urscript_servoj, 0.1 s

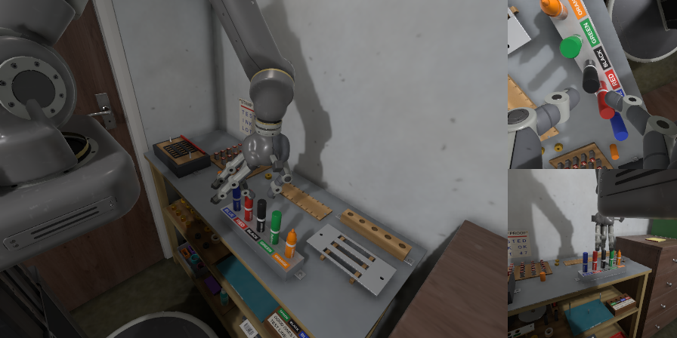R joints -26 40 -41 129 -117 -38 -16, 444 -69 172, -4 3 -100, -84 53 5, 31, tips 0 -28 176, 30 121 160, 0 26 178, -30 118 162. Torso joints 913. Base. Camera 80 -430 584, 57 61 -55, 74 -67 2
servoj([-0.4504, 0.6947, -0.7098, 2.2600, -2.0342, -0.6618, -0.2715])
rq_move(203)
set_thumb([0.000, -0.028, 0.176])
set_index([0.030, 0.121, 0.160])
set_middle([0.000, 0.026, 0.178])
set_ring([-0.030, 0.118, 0.162])
set_torso([0.913])
set_base([0.000, 0.000, 0.0000])

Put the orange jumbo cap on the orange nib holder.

servoj([-0.5741, 0.6660, -0.7495, 2.2480, -2.0815, -0.7073, -0.1118])
rq_move(202)
set_thumb([0.000, -0.029, 0.176])
set_index([0.030, 0.124, 0.158])
set_ring([-0.030, 0.124, 0.157])
set_base([0.000, 0.000, -0.0003])
